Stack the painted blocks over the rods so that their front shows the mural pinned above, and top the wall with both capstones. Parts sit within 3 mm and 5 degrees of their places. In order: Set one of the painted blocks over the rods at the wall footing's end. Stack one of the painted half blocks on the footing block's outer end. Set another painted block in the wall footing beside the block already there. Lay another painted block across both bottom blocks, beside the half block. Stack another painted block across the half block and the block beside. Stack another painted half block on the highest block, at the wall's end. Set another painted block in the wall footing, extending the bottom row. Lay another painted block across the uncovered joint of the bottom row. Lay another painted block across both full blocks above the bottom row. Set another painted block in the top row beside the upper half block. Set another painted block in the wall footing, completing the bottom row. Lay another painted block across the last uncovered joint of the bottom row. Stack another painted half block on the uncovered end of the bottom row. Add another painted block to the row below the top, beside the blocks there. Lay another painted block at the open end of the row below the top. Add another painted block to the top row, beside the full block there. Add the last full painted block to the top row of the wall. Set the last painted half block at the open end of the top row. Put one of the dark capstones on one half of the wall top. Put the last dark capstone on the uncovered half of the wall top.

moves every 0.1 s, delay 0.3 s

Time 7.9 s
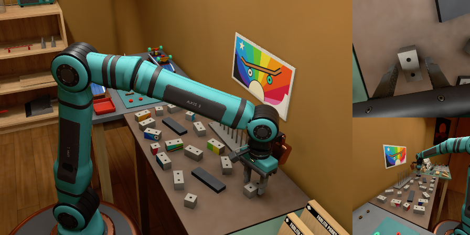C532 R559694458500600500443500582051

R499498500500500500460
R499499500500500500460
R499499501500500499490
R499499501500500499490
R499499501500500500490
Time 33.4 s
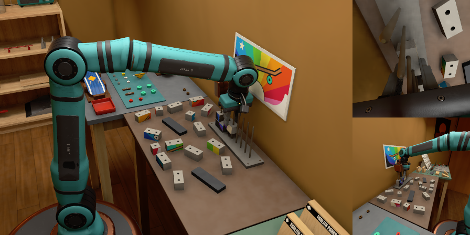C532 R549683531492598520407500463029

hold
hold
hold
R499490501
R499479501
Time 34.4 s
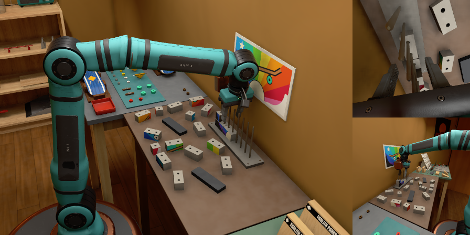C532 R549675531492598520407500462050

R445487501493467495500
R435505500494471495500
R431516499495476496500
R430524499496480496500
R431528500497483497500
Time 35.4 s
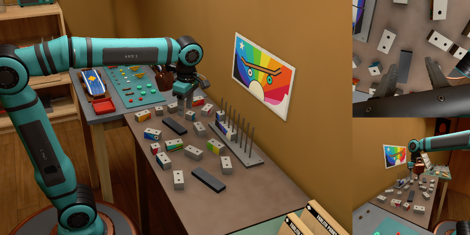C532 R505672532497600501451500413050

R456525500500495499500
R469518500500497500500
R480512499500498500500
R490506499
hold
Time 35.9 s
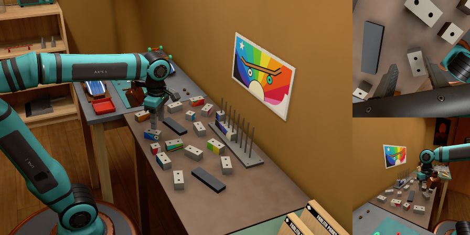C532 R481685532500600500461500408050

hold
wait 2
R499499500
R499504500
R499513500
R500519499
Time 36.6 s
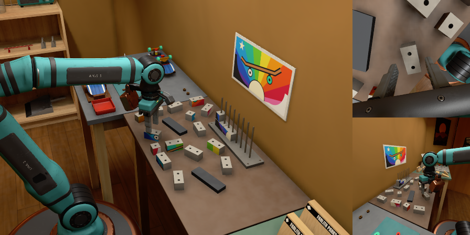C532 R477688532500600500462500407050

R500518499
R499512499
R499506500
hold
hold
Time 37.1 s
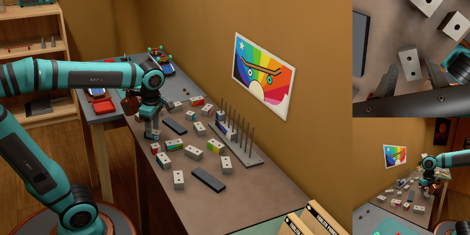C532 R477694532500600500462500407050

R500499499500500500460
R500499499500500500460
R500499499500500500460
R499499500500500500471
hold
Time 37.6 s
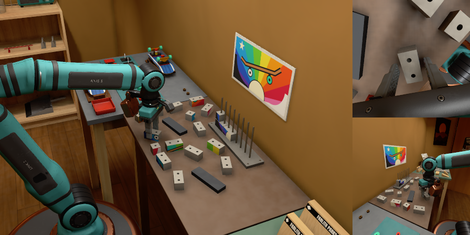C532 R477695532500600500462500407035

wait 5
R500499499
hold
hold
R500499499
hold
hold
R503492500500502500500
R509483500500504500500
R525470501500509500500
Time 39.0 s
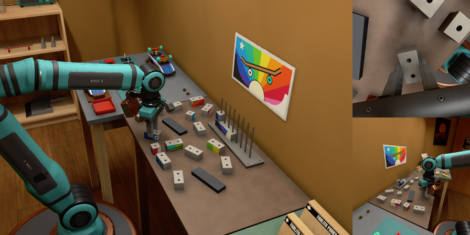C532 R477695532500600500462500407029

R541461502500514500500
R555455504500518500500
R561454504500520500500
R563455504500521499500
R564456504500521499500
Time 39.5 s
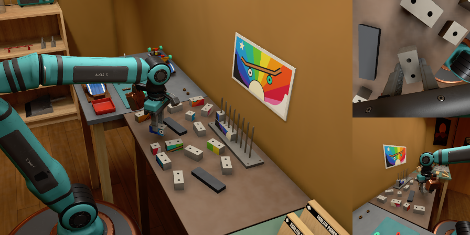C532 R485687532499600500454500411029

R566459504499521499500
R568462505500521499500
R569467505500521499500
R567472505500521500500
R560480505500520500500
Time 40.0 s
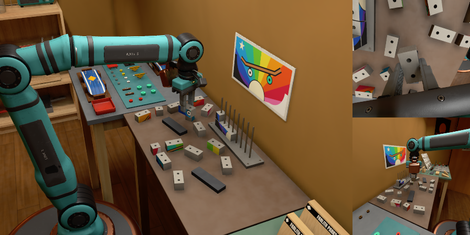C532 R512667534499600500429500430029

R551488504500518499500
R537496503500513499500
R524500502500509499500
hold
hold
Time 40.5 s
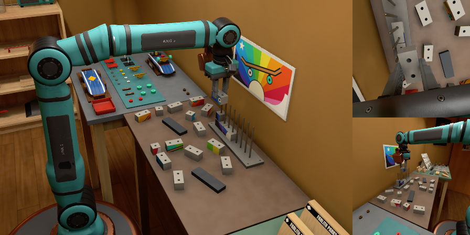C532 R541657536499600500411499455029

hold
R499499500
hold
hold
R499504500
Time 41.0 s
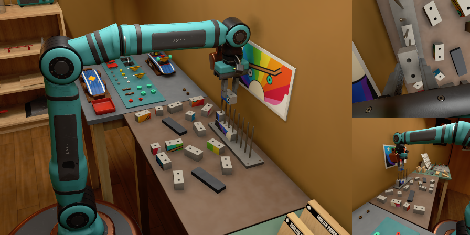C532 R547657537500600501407500463029

R499509500
R499512500
R499513500
R499519500
R499528500
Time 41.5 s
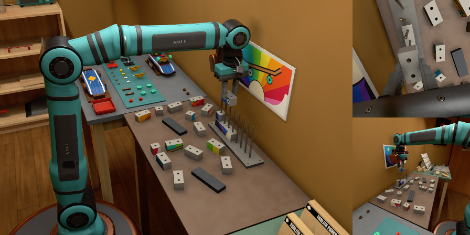C532 R547659537500600500407500462029

R499538500
R499543500
R499543500
R499538500
R498525500
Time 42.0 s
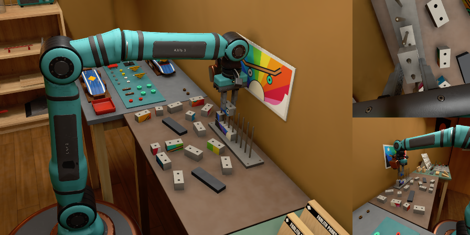C532 R547671537500600500407500462029

R498513500
hold
R499500500500500500521
hold
hold
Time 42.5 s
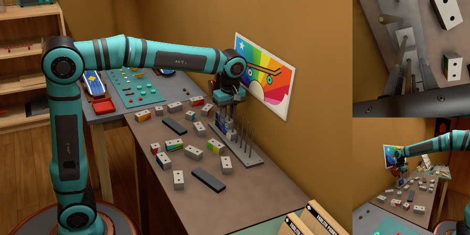C532 R547684537500600500407500462029

hold
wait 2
R498490500
R498480500
R499461500
R498446499
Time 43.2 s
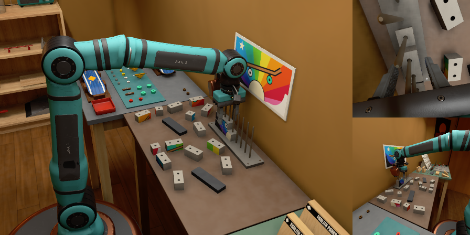C532 R547685537500600500407500462050

R488438492
R475441482
R460457469
R450476461
R445499456
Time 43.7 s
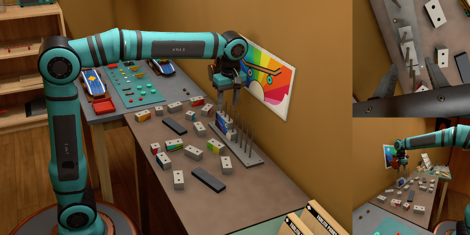C532 R545666536500600501407500462050

R444514456499499500500
R445525457499497500500
R447531459499495500500
R448536460500495500500
R449539461500495500500
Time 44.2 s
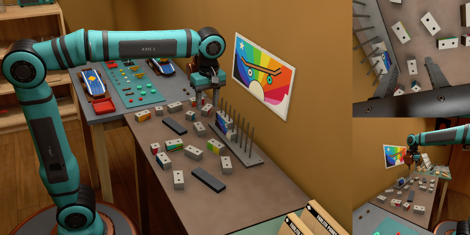C532 R524661518500600501408500462050

R450540463
R453539465
R458534470
R465528475
R475519482
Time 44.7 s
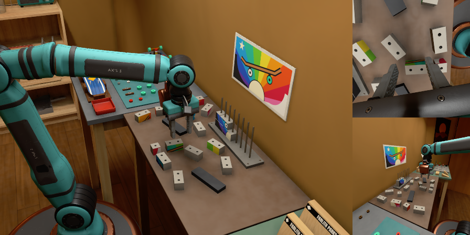C532 R502677501501600501410501456050

R483512488
hold
hold
hold
hold
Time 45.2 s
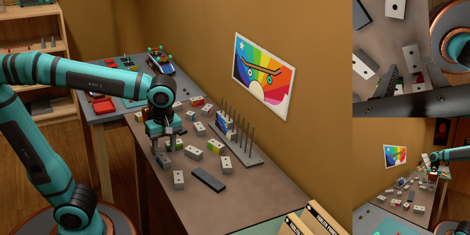C532 R489688493500600501410501456050

R499509499
R499518499
R499523499
R499520499
R499514500
R499508500
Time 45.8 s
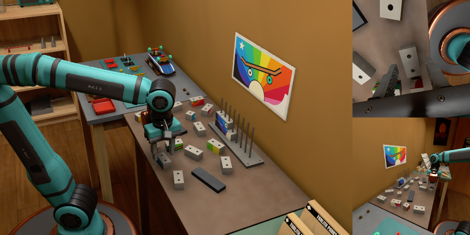C532 R489692492500600500410500456050

R500503500
hold
R500500499500500500460
R499499499500500500460
R499499499500500500460
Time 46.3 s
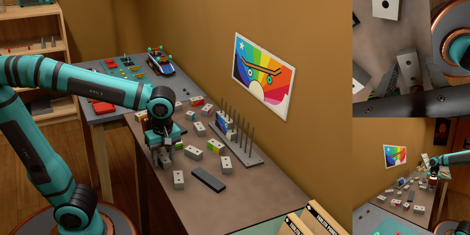C532 R489697492500600500410500456050

R499499500500500500471
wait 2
R501492501
R505485505
R516474515500501500500
R527466526
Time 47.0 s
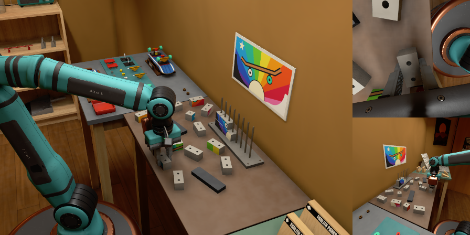C532 R489697492500600500410500456029

R537461535500502500500
R541459539
R544460541501502500500
R545462543501502500500
R545463544501502500500
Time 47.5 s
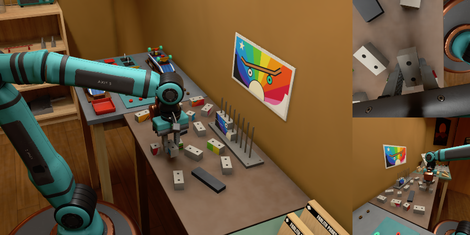C532 R497686500500600500410500457029

R546465544500502500500
R547467544500502500500
R548470545501502499500
R547474545501502499500
R545478544
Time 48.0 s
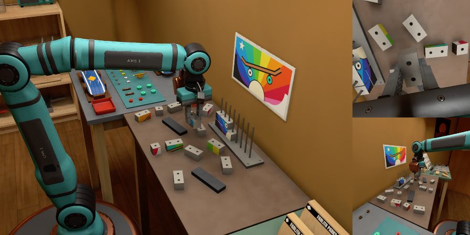C532 R517670518499600500408499460029

R540484539
R533490532
R523496522
R514500514
R507501507
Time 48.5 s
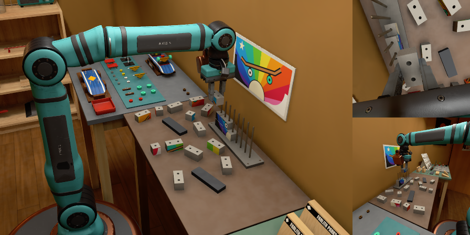C532 R537659538500600500408500462029

R502500503500501500500
hold
hold
hold
R499504499
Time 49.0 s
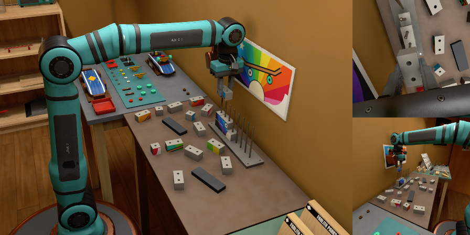C532 R544659544500600500407500462029

R499510499
R499513499
R499513500
R499520500
R499529500
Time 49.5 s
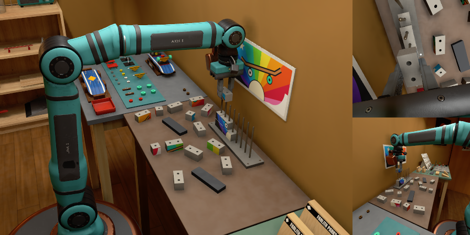C532 R544661544500600500407500463029

R499537500
R499537500
R499527500
R499514500
R499504500
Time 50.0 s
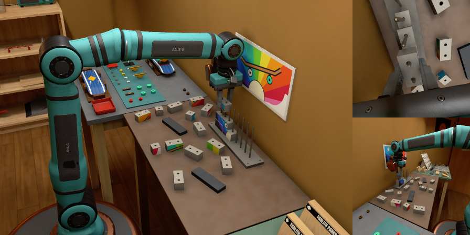C532 R544673544500600500407500463029

R499500500500500500521
hold
hold
hold
hold
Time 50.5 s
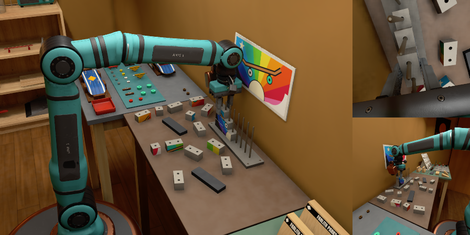C532 R544679544500600500407500463044

hold
R499491500
R498481500
R497464502500503500500
R494452505500507500500
R486452513500518500500
R477463522500528499500
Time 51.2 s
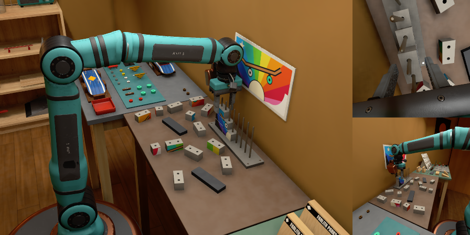C532 R544676544500600500407500463050

R468484529500535499500
R462503531500537500500
R459522529500536500500
R459535526501533500500
R461544522501530500500
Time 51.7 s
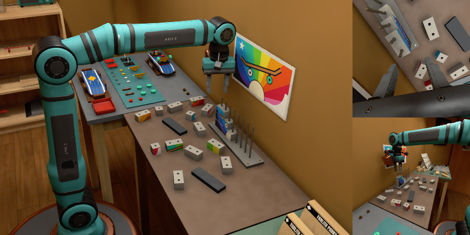C532 R536661552500600500400500497050

R464547518501526500500
R470545513500521500500
R476538509500515500500
R483528506501510500500
R489518503501506500500
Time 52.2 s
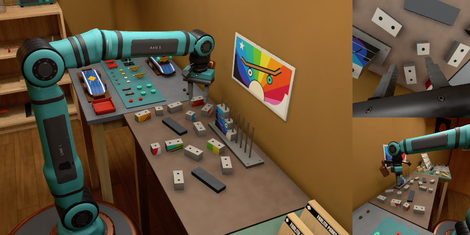C532 R520678562500600500409500542050

R494509501
R497503500500501500500
hold
hold
hold
